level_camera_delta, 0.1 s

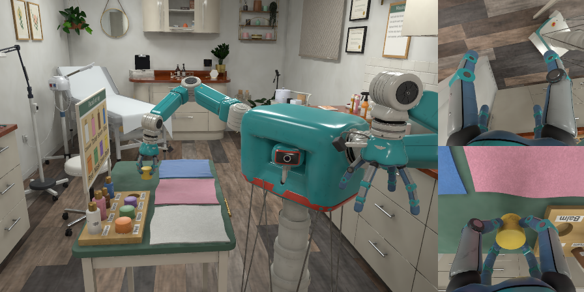R -299 528 1367, -14 99 -2, -61 -10 -79, 41, tips 0 -26 123, 26 0 123, 0 28 123, -28 0 123. L 324 290 631, -1 100 0, -66 -1 75, 126, tips 0 73 123, 73 0 123, 0 -73 123, -73 0 123. Base. Camera 1426, 1 29 96, 100 -2 0

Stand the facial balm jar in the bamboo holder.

R494492457500500500486t500512495i483500493m500483494r518500493 L500500500 B500500500
